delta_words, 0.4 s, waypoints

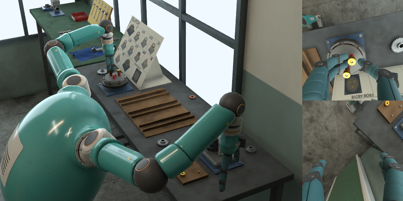R 203 845 1063, 0 100 1, 37 -1 93, 126, tips 0 -75 146, 12 74 147, -12 74 147. L -251 964 2095, 1 100 0, -19 0 98, 23, tips 0 21 145, 12 -19 146, -12 -19 146. Base. Camera 1070, -2 49 87, 100 4 0

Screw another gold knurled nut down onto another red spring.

R away 1 L right 0 ccw 32 close 1t500500500i500500500m500500500 B500500500
